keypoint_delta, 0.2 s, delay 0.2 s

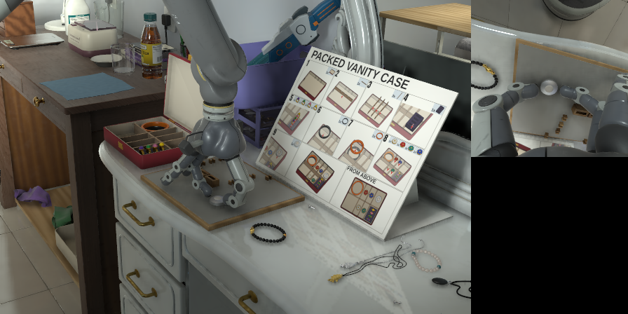R -27 590 1187, 0 100 0, -73 0 68, 37, tips 0 -31 158, 30 122 159, 0 29 160, -30 124 157. Camera 613, 1 39 92, 100 -2 0

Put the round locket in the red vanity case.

R500500500492500508508500492t500505500i500503497m500493500r500500500
